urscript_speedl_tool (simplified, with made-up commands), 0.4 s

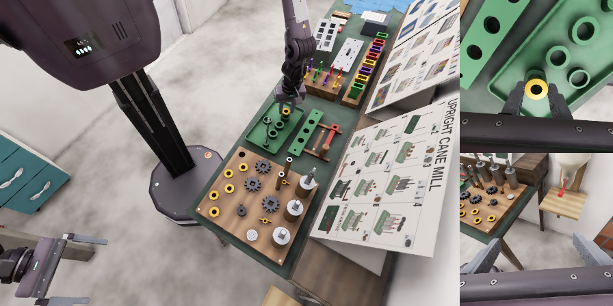R -371 553 26, 82 57 -4, -5 0 -100, 110. L 173 725 625, 0 100 0, -100 0 -4, 35. Base. Camera 766, -8 86 51, 100 9 0

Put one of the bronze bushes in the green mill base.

right: speedl(in_tool([0.000, 0.000, 0.000, 0.00, 0.00, 0.00]), a=5)
right: rq_move(0)
left: speedl(in_tool([0.005, -0.005, 0.010, 0.02, 0.00, 0.00]), a=5)
left: rq_move(200)
set_base([0.000, 0.000, 0.000])
